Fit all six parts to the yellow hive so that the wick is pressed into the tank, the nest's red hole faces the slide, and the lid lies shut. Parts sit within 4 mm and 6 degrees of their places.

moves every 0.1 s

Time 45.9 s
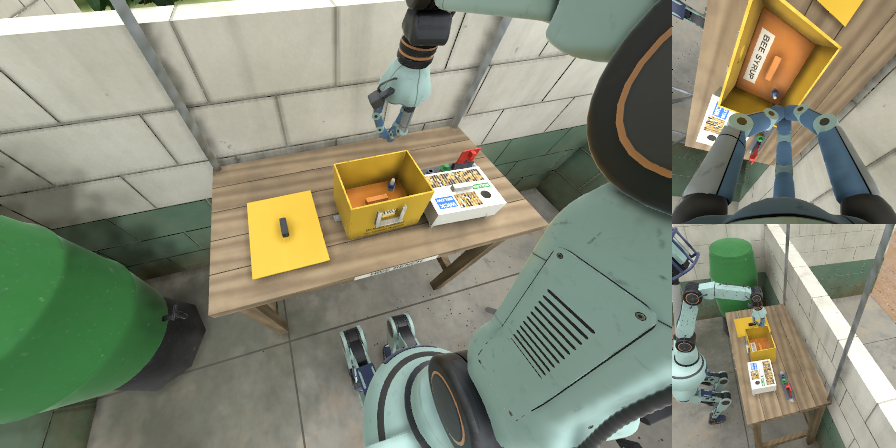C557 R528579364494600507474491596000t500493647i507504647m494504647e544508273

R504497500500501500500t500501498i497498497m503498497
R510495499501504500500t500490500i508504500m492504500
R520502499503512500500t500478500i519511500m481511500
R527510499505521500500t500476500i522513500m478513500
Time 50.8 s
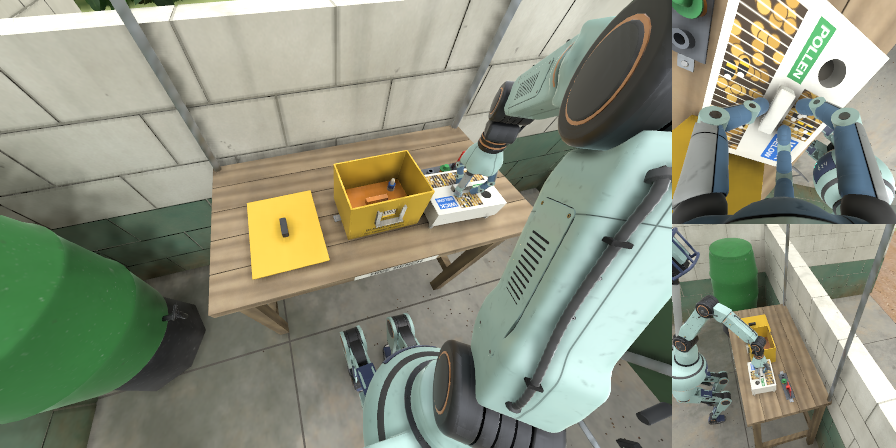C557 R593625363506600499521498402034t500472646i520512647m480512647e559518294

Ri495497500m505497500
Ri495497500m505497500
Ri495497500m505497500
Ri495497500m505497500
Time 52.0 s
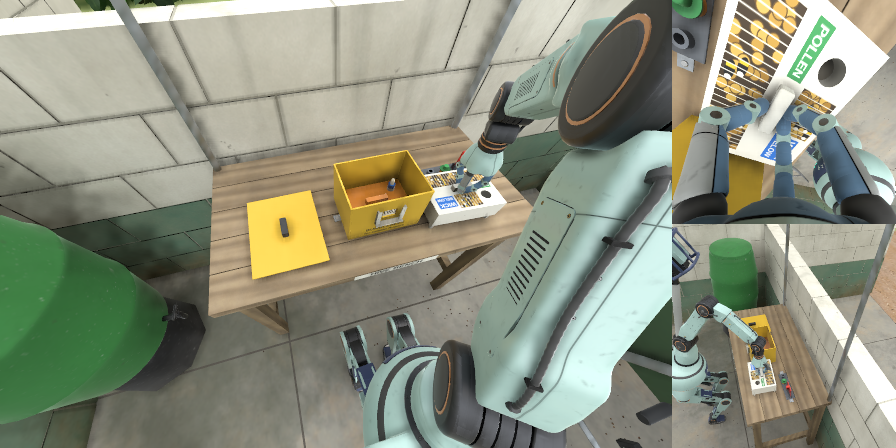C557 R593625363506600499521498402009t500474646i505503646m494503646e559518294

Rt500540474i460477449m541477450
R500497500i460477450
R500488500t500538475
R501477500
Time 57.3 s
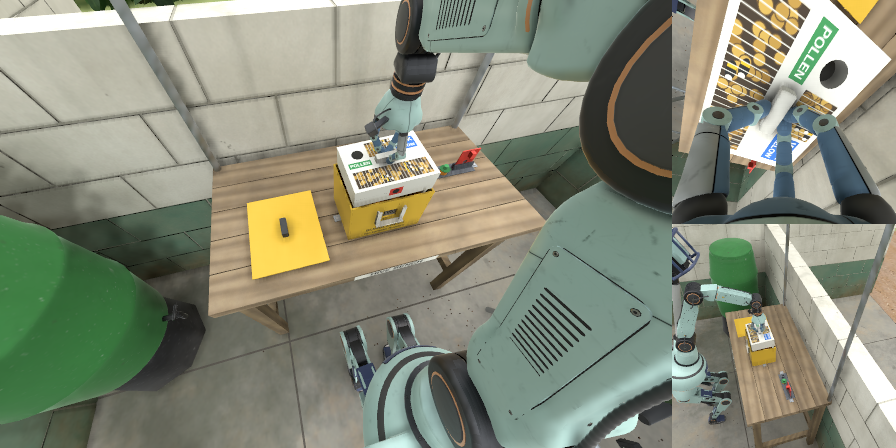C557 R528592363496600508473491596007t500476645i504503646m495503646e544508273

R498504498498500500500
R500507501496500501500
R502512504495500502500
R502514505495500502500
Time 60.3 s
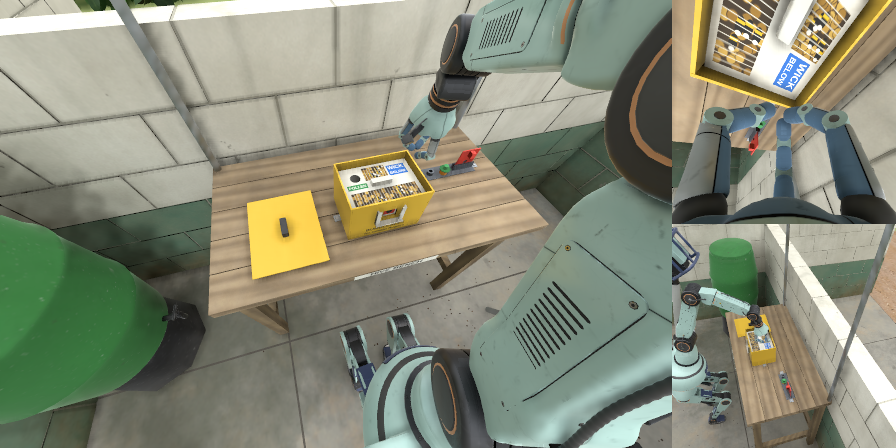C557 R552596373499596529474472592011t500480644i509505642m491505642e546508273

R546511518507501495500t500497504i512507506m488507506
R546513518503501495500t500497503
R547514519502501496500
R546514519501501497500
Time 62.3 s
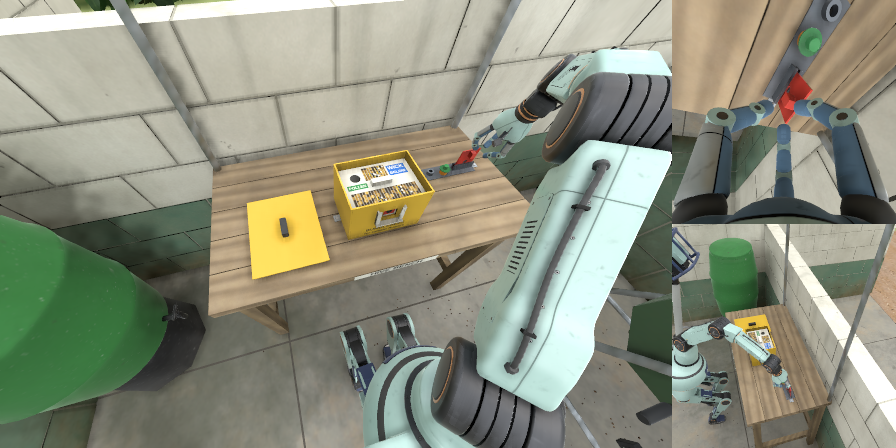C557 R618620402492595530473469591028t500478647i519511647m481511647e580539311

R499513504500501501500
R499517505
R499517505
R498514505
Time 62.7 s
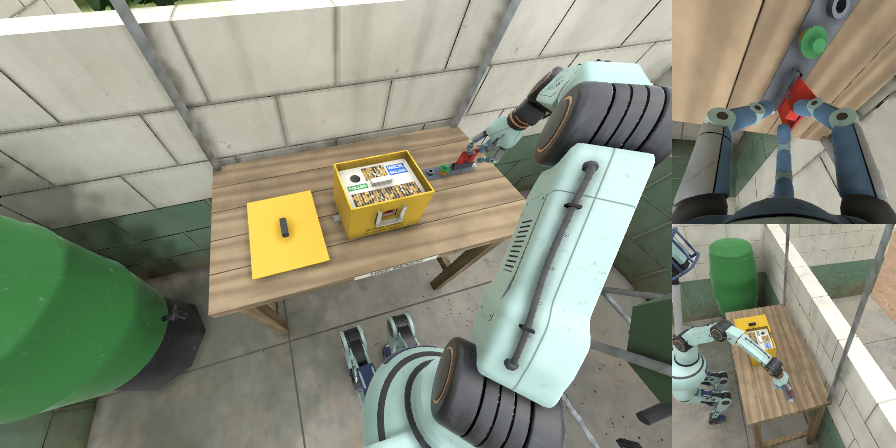C557 R618628404491595529474469592028t500478647i519511647m481511647e580543313

R499511504
R499507502
hold
hold
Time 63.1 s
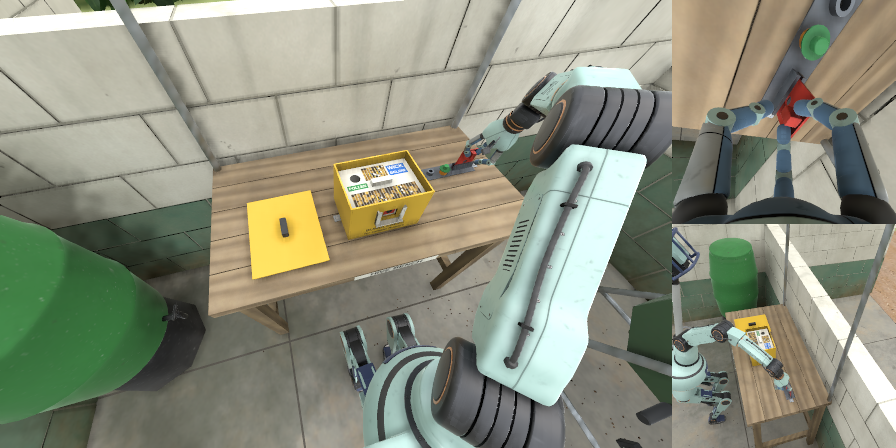C557 R617630405491595530474469592028t500478647i519511647m481511647e581544314

Rt500505500i496498500m504498500
hold
Rt500505500i495497500m505498500
Rt500505500i495497500m505497500
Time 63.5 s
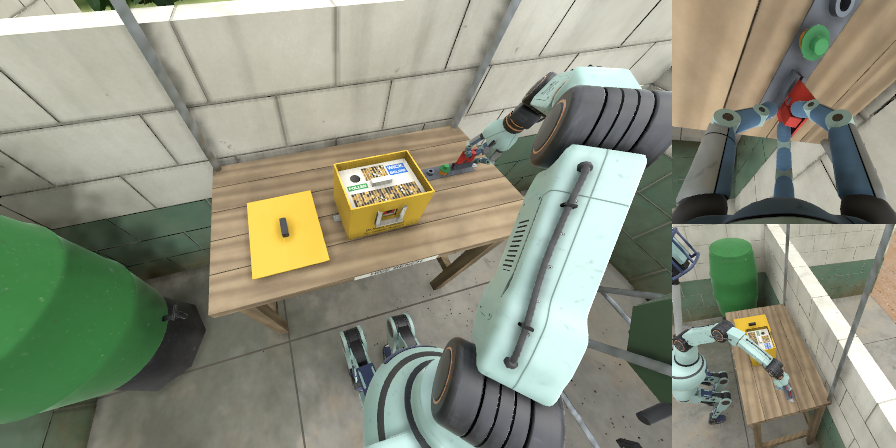C557 R617630405491595530474469592019t500483647i515509647m485509647e581544314

Rt500505500i495497500m505497500
Rt500505500i500500499m500500499
Rt500505500
Rt500505500i500501499m500501499
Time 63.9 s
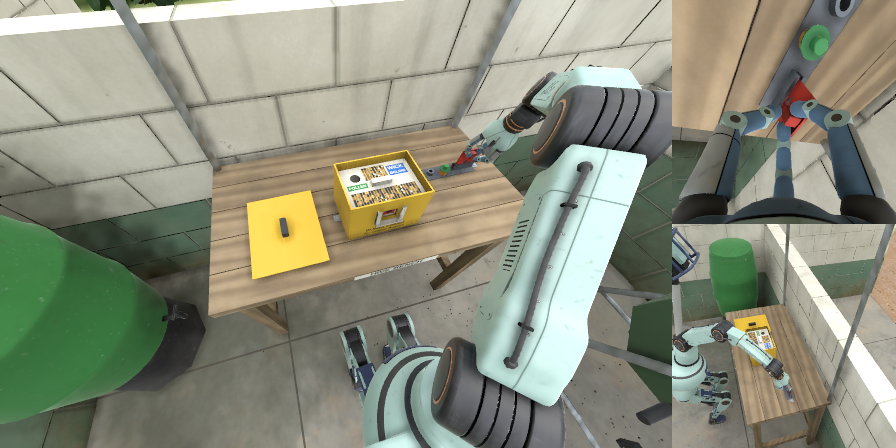C557 R617630405491595530474469592015t500489647i515508647m485508647e581544314

Rt500505500
Rt500505500
Rt500501499i498499499m502499499
Rt500505497i492495496m508495496
Rt500511493i483490490m517490490
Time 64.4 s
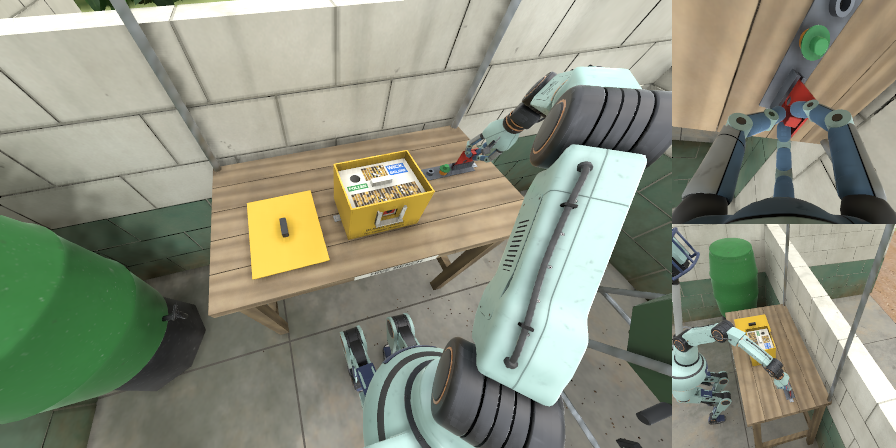C557 R617630405491595530474469592010t500494646i515508646m485508646e581544314

Rt500517488i475486483m525486483
R501498499t500516489i475487483m525487483
R501489499
R500478499t500514491
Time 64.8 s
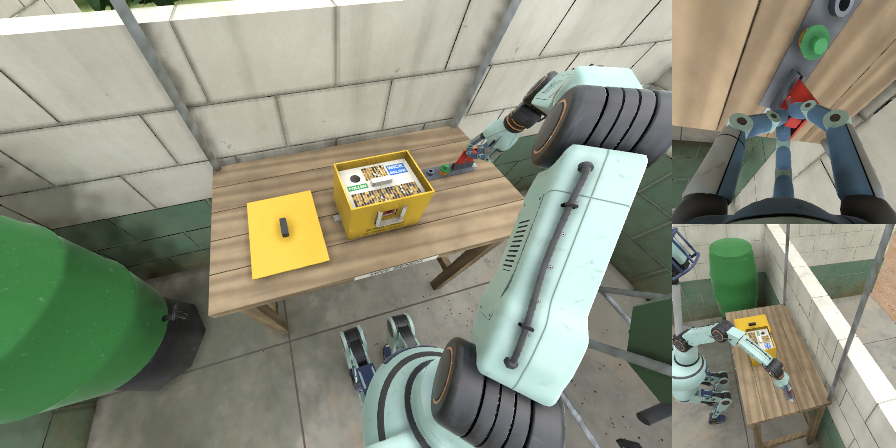C557 R617628405491595529474469592005t500497644i513506645m487506645e581544314

R498463498
R495453495
R490451490501500499500
R485453485
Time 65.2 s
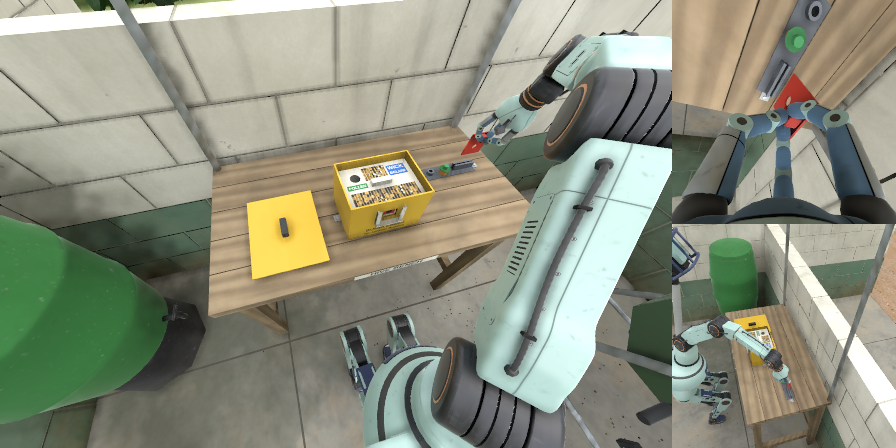C557 R615610402492595530474468591005t500497644i513506645m487506645e577536309

R479457480
R474462475
R470468470500500499500
R467475467
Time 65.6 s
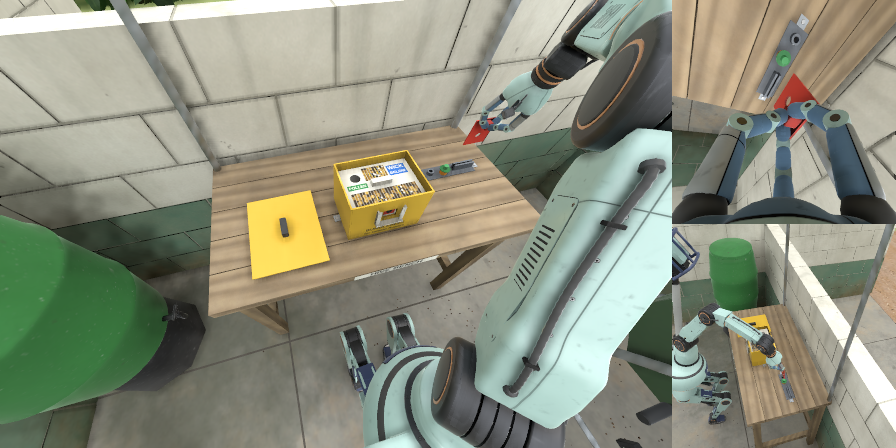C557 R605593392493595531474468591005t500497644i513506645m487506645e567522296

R464480465500500499500
R464485464
R463489463
R464493463500500499500
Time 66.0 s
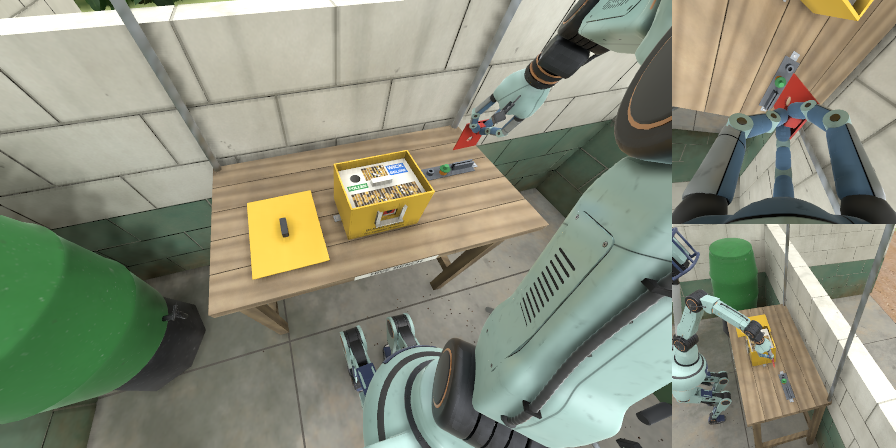C557 R589586376494595532474468591005t500497644i513506645m487506645e555510279

R463495463i475489483m525489483
R461497462
R461499462499500500500
R463500463500500499500
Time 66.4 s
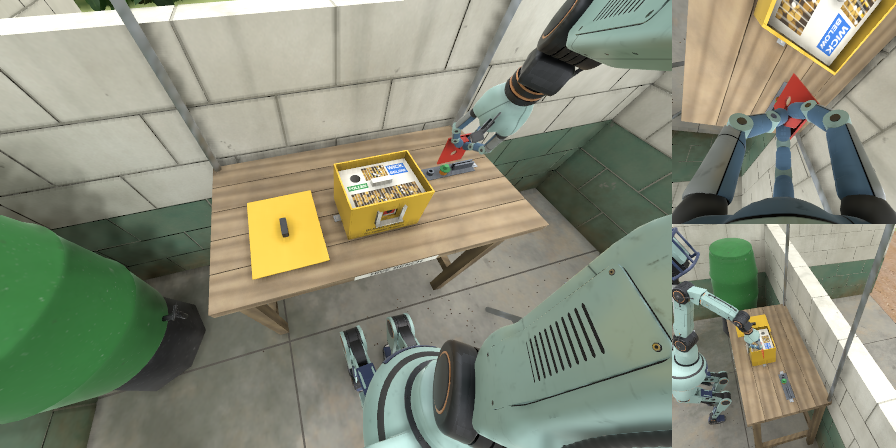C557 R572584360496594533474468591005t500497644i513506645m487506645e545504260

R463501463
R462502462
R463502463
R463502464500500499500
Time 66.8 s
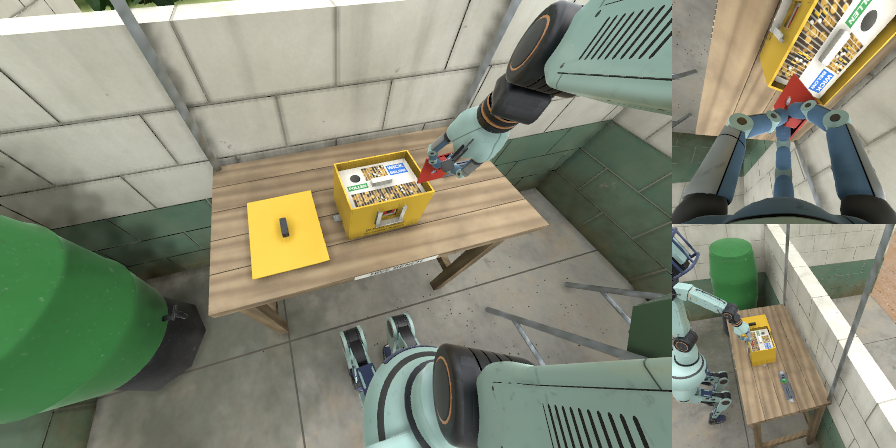C557 R556585343497594533473467591005t500497644i513506645m487506645e542503239

R462504466
R462508469
R469515482
R477520496t500513492i474489483m526489483
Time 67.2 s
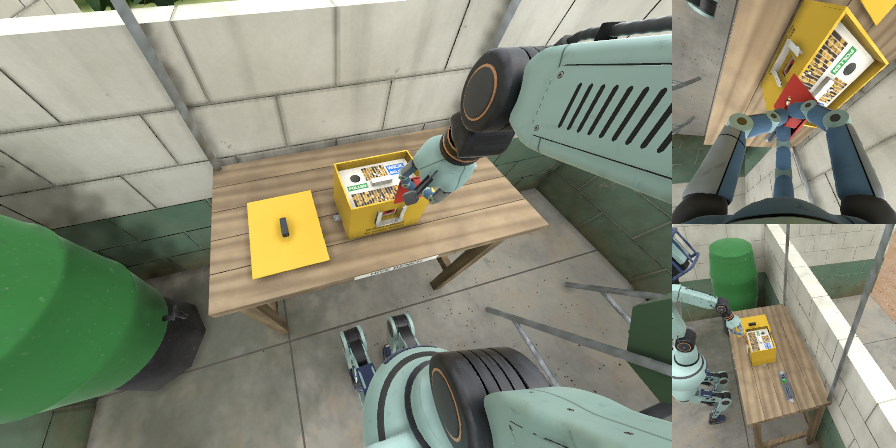C557 R540589331498594534473467591005t500497644i513506645m487506645e549504227

R485520505
R493515507
R498507505
hold
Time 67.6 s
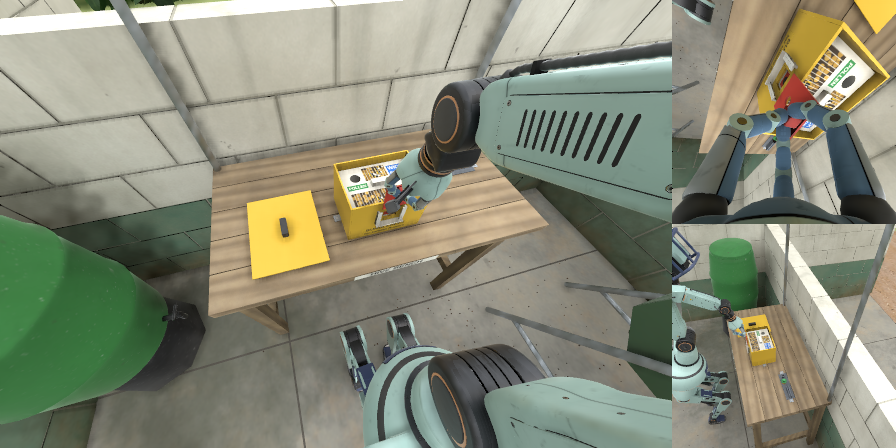C557 R536595333498594533473468591005t500497644i513506645m487506645e551503232

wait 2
R500500500
hold
R500502502500499500500
R499504503499499500500
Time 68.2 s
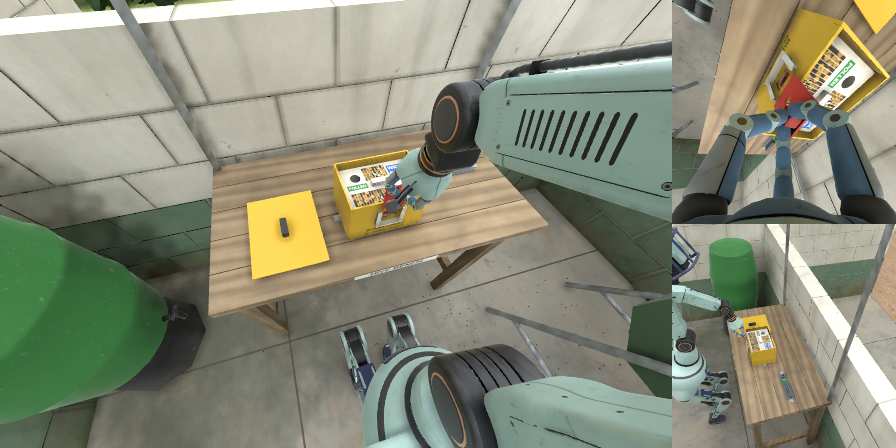C557 R536596333497594533473468591005t500497644i513506645m487506645e550503232

R499504504
R499504504499499501500
R500505503
R500505501
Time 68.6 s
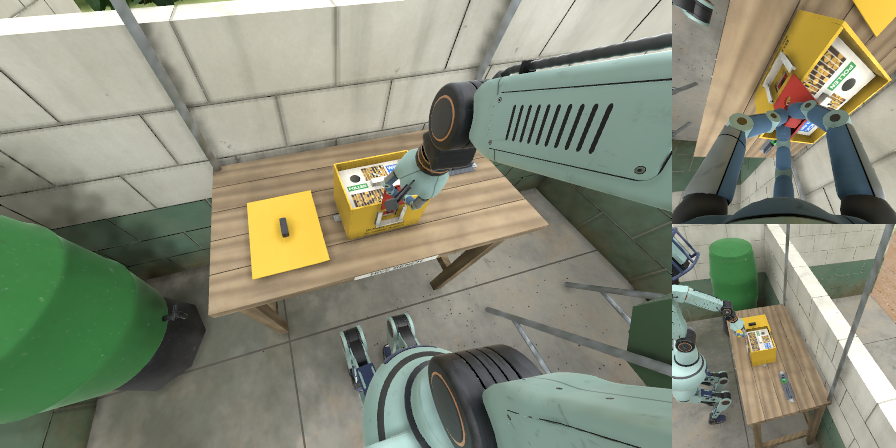C557 R536598335496595532472469591005t500497644i513506645m487506645e549503235

R500505500
R499505500499500500500i474490482m526490482
R498504500
R499503500499500501500
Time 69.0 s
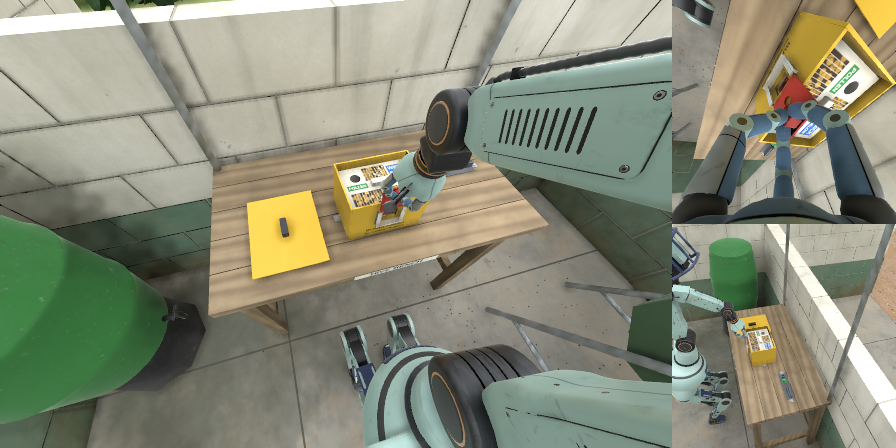C557 R535600335496595531472470591005t500497644i513507645m487507645e549503237

R501503500499500503500
R503504501498500505500
R504505502499500504500
R502505501499500502500
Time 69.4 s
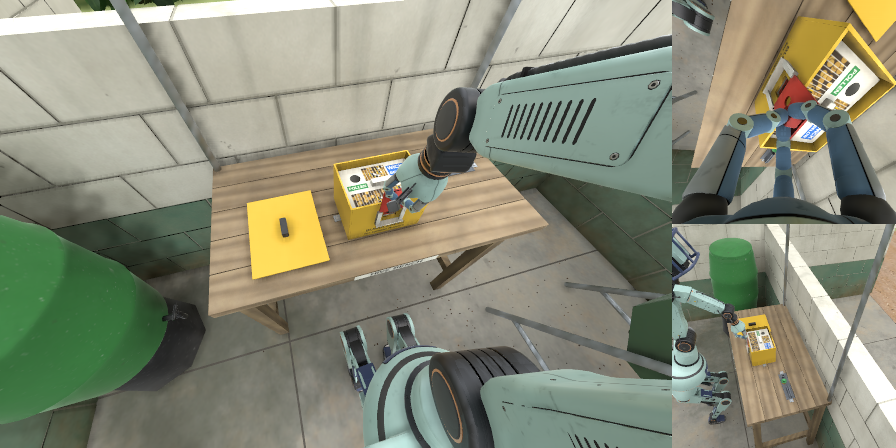C557 R536601335491595529474470592005t500497644i513507645m487507645e548503238

R501505500t500512492i473490482m527490482
R501505501499500500500
R500505500
R500506500
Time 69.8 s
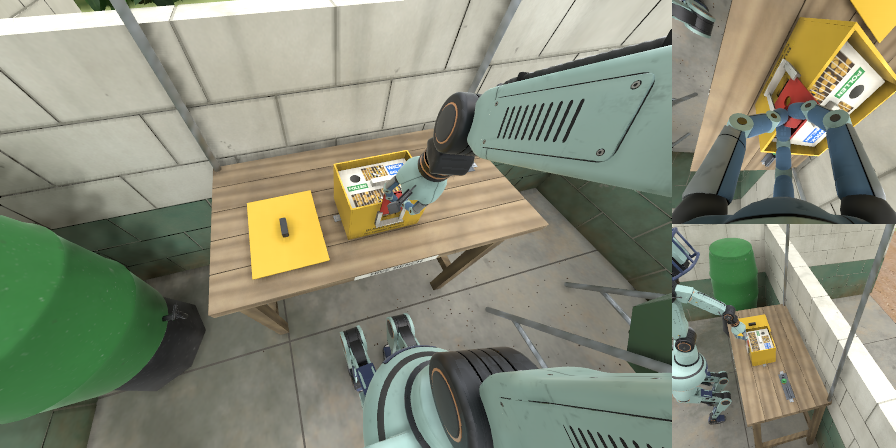C557 R536604335491596527474471592005t500497644i513507645m487507645e547503240

R500506500
R500505500
R500505500
R500506500
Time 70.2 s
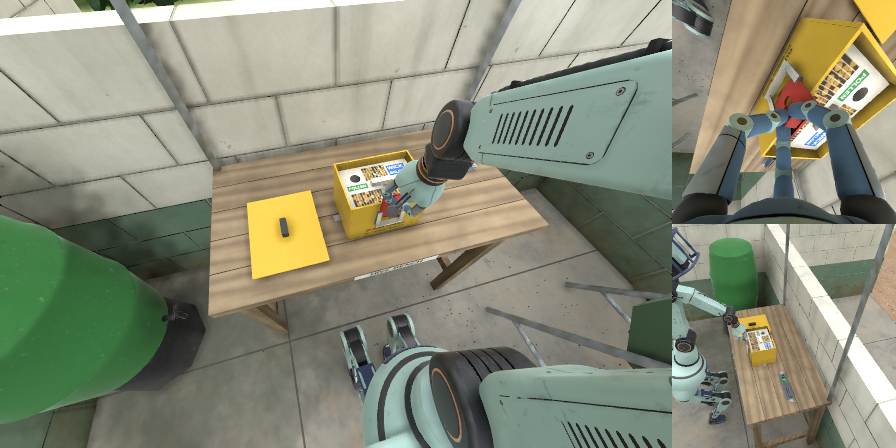C557 R536606335491596527474471592005t500497644i513507645m487507645e547503242

R500506500
R500506500t500511493
R500506500
R500505500
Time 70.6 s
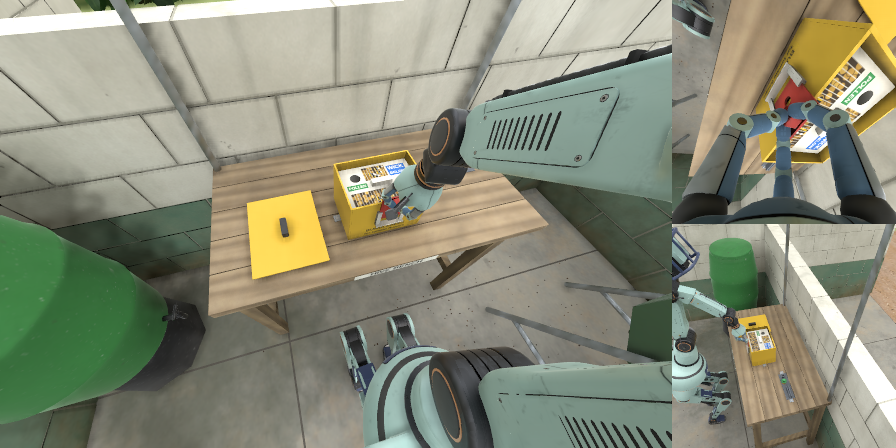C557 R536609335491596527474471592005t500497644i513507645m487506645e547503244

R500505500
R500506500
R500506500
R500506500
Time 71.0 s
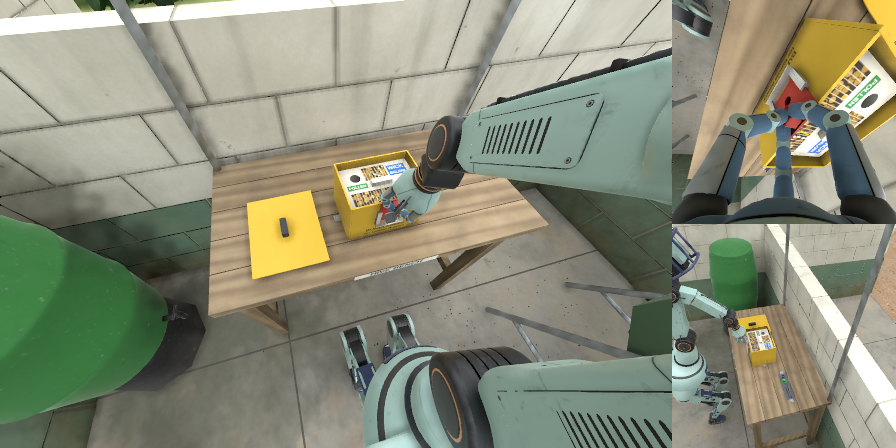C557 R537611335491596527474471592005t500497644i513507645m487507645e547503245

R500506500
R500505500
hold
hold
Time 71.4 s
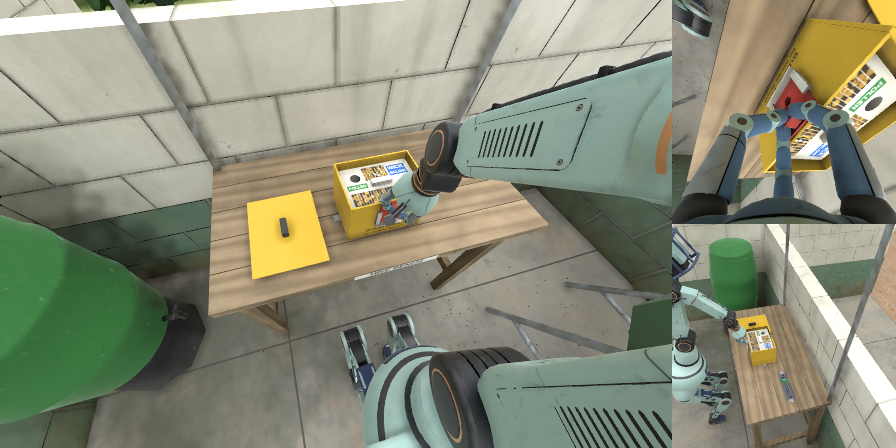C557 R537613335491596527474471592005t500497644i513507645m487507645e547503246

R500500500t500507496i480492488m520492488
Rt500502499i494498497m506498497
Rt500499500i501501500m499501500
Rt500497500i503502500m497502500
Rt500493500i504503500m496503500
R500498500t500484501i507505500m493505500
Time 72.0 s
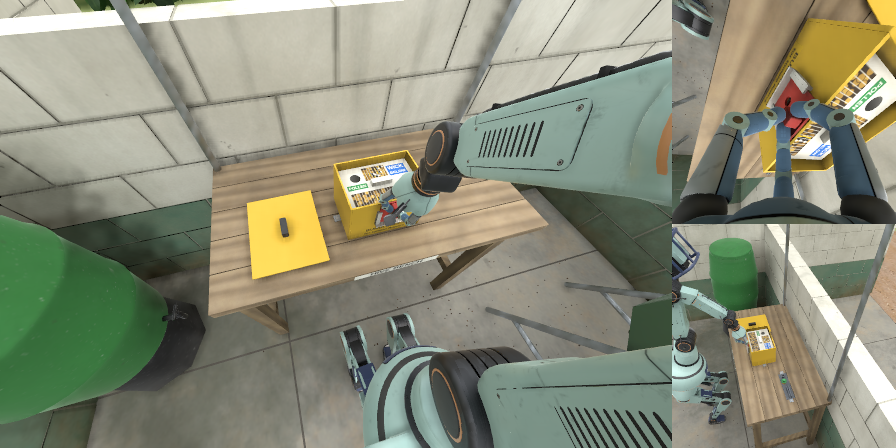C557 R537613335491596527474471592014t500492644i516509646m483509645e547503246

R502491495t500486502i506504501m494505501
R504482490t500489502m496503501
R510475491499500499500t500495501i500500501m500500501
R517473499t500497501
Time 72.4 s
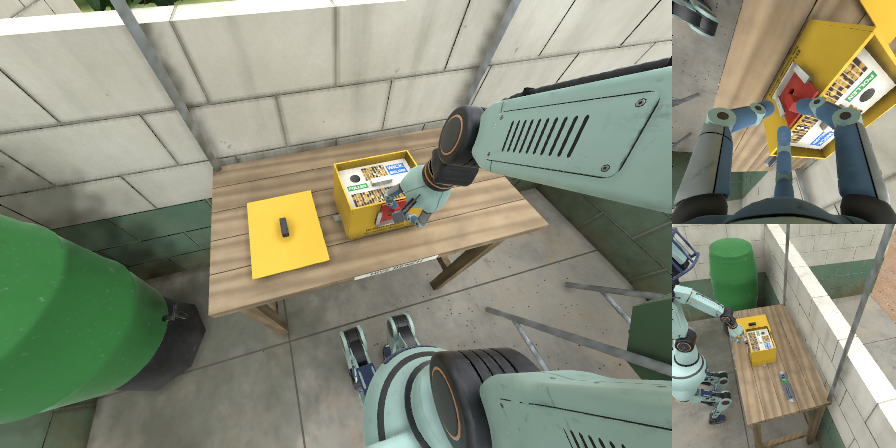C557 R540604332491596527473472592031t500478646i521512647m479512646e547503239

R525479517499502498500
R531486533499503496500
R533493541500504495500
R532497543502505495500
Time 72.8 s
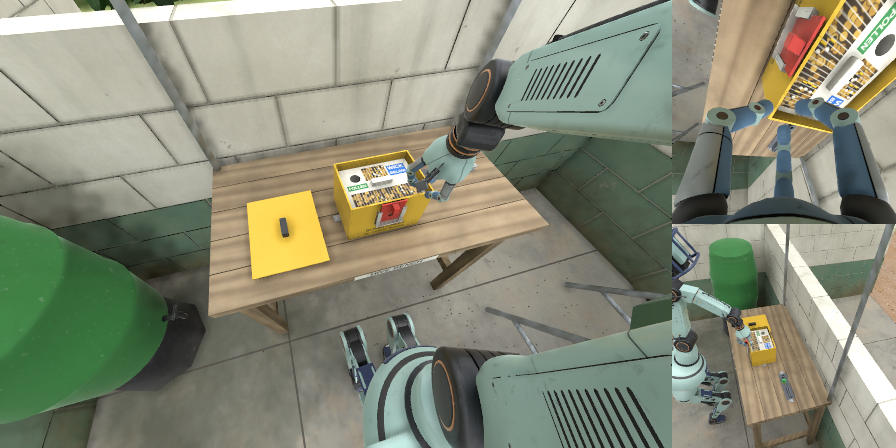C557 R553599346497596527477473594030t500477647i520511647m480512647e544503247

R533498543503504495500
R533498544504504495500
R532498544504504497500
R533499545503504498500
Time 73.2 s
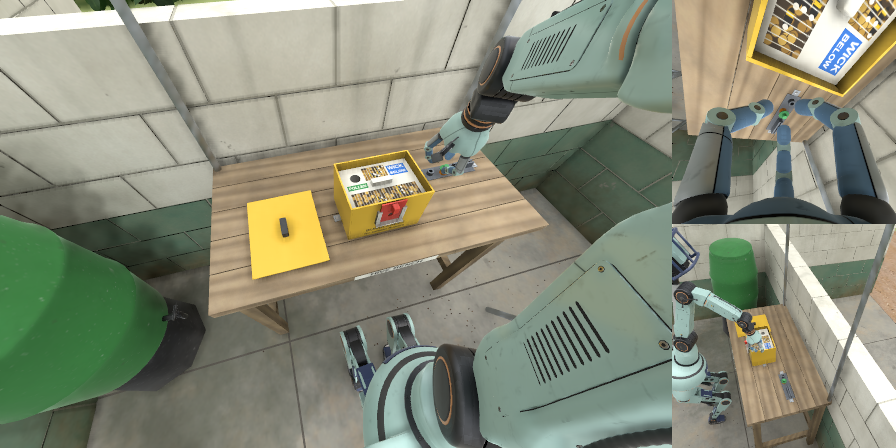C557 R568598365504595531481471594030t500477647i520511647m480511647e547505265

R533501544503503498500
R532504544502503498500
R532507544500503499500
R532512544498503500500
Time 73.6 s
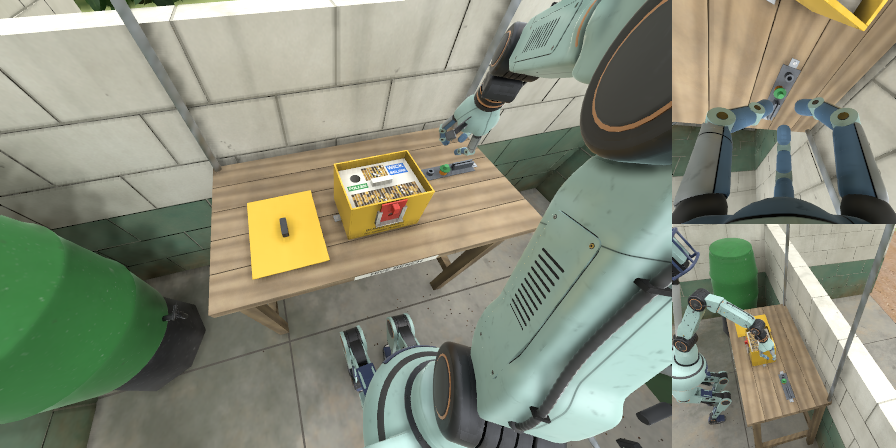C557 R582600384506595530484471594030t500477647i520511647m480511647e553512283

R531518542493503502500
R528524540488503503500
R525532535484503504500
R520539529484502504500
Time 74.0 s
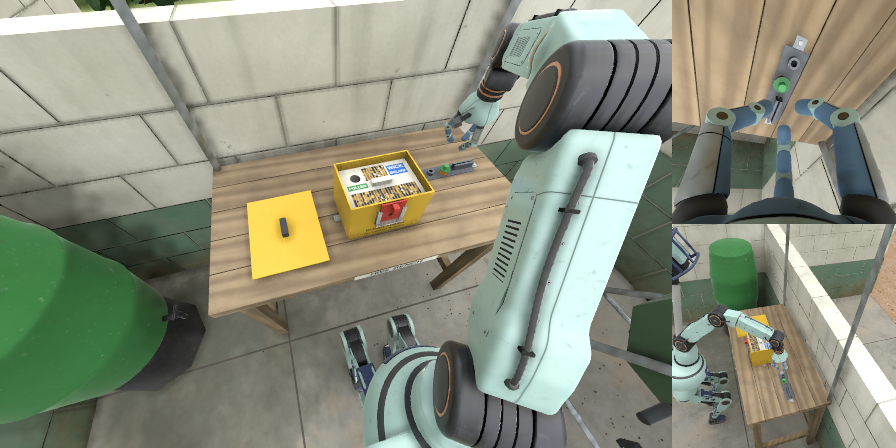C557 R594612399502599510489490599030t500477647i520511647m480511647e564531308

R513542519488501503500
R507540511493501502500
R502529505497500501500
R500521502
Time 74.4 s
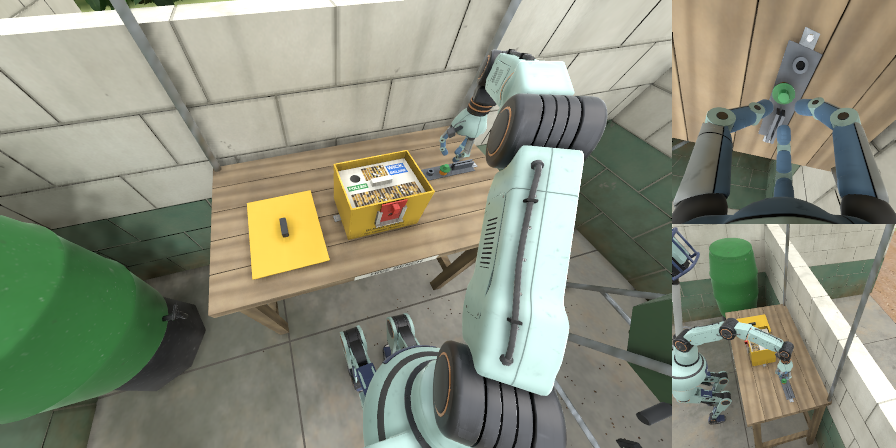C557 R596628403499600500490500600030t500477647i520511647m480511647e570550321

R500510500
hold
hold
hold
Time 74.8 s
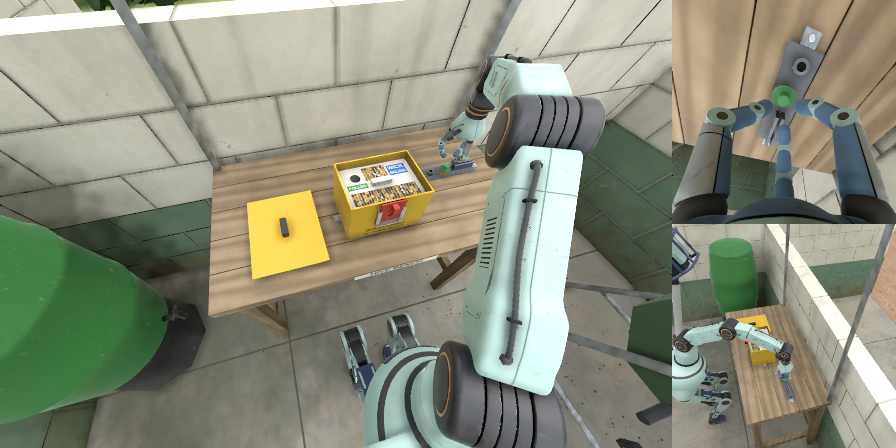C557 R597629403499600500490500600030t500477647i520511647m480511647e570550322

R500506500
R500513500
R500518500500501499500
R500518500
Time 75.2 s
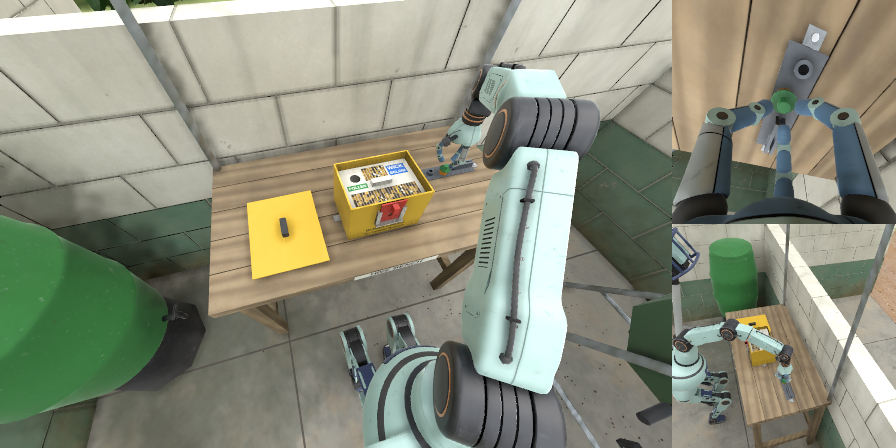C557 R597635403500600500491500600030t500477647i520511647m480511647e570551322

R500515500500500500500
R500512500
R501507500
hold
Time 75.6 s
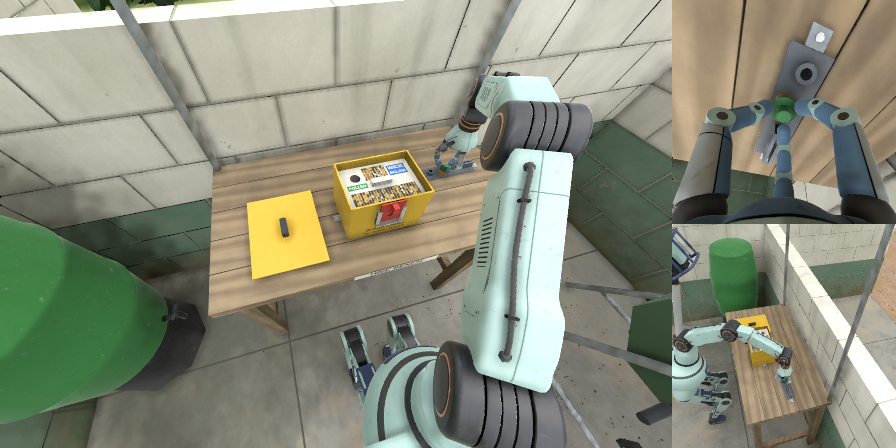C557 R597640403500600500491500600030t500477647i520511647m480511647e570553323

hold
Rt500505500i495498500m504498500
hold
Rt500505500i495497500m505498500
Rt500505500i495497500m505497500
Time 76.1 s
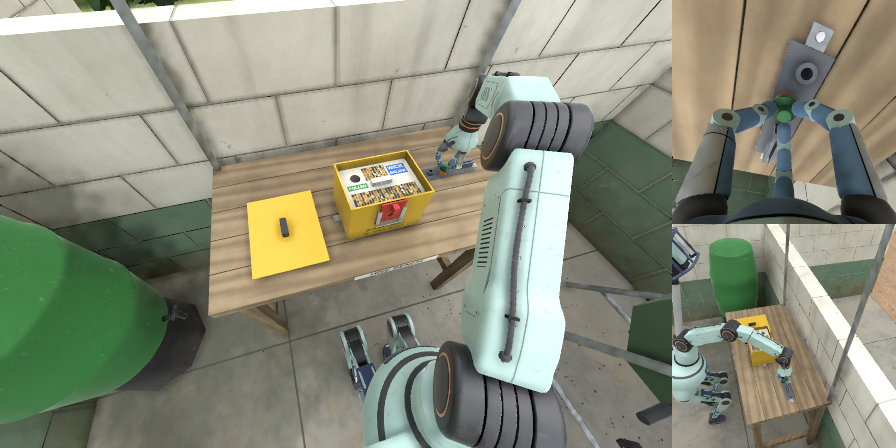C557 R597639403500600500491500600021t500482647i516510647m483510647e570553323

Rt500505500i495497500m504497500
Rt500505500i495497500m505497500
Rt500501500i499499500m505497500
Rt500504498i495496497m505497498
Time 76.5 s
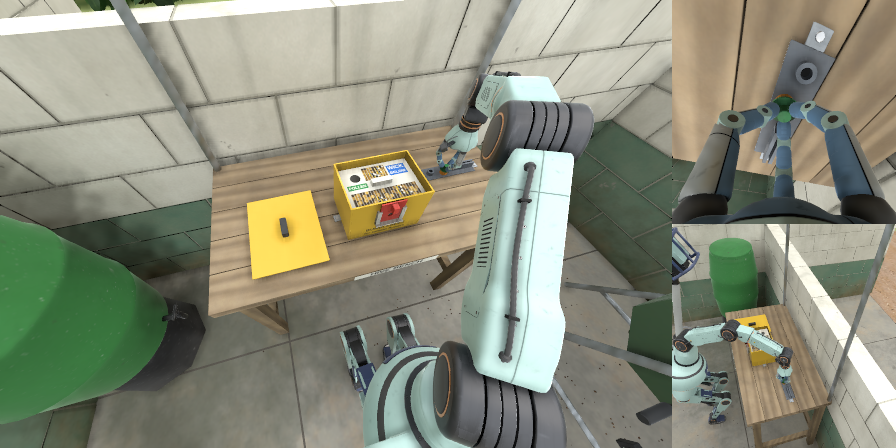C557 R597639403500600500491500600014t500485648i513508648m487508648e570553323

Rt500510495i487492492m511493493
Rt500513493i484491490m513492491
R500498500t500512494i485492491m513493492
R500489500i486492492
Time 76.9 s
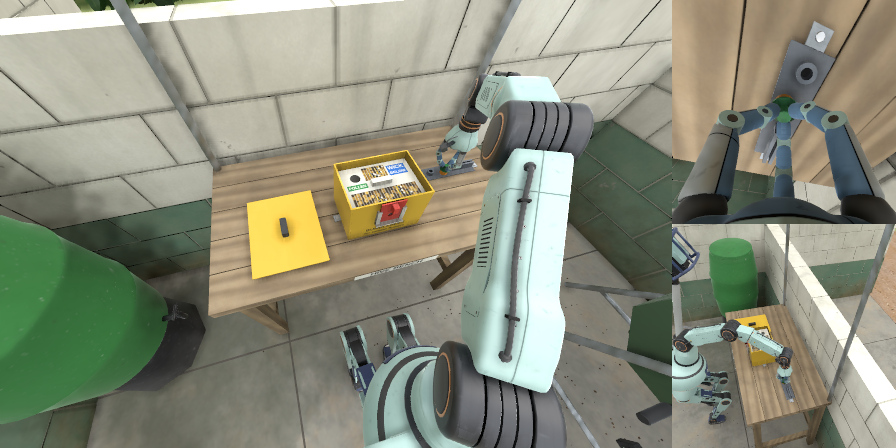C557 R597639403500600500491500600012t500486646i512507647m488507646e570553323

R499477500
R497463499502500499500
R494453497505500498500
R488449494509500498500
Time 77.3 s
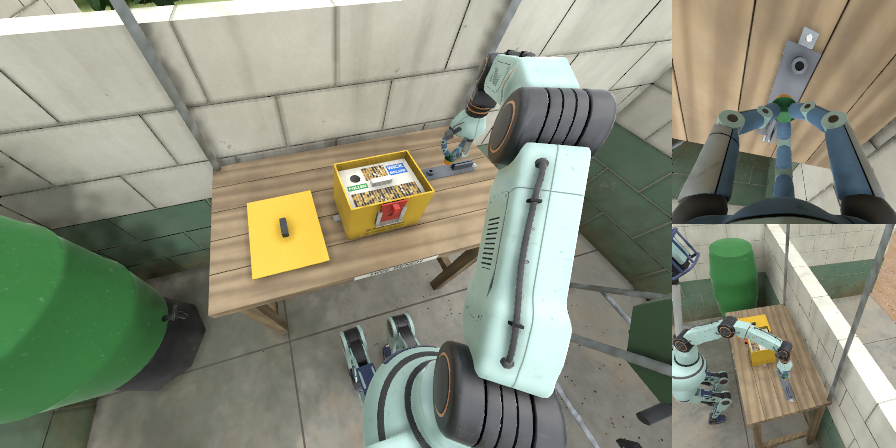C557 R595624403501600504491496599012t500486646i512507647m488507646e568545319

R482449490512500497500
R474455486512500497500
R467460484511500498500
R461467482508500500500
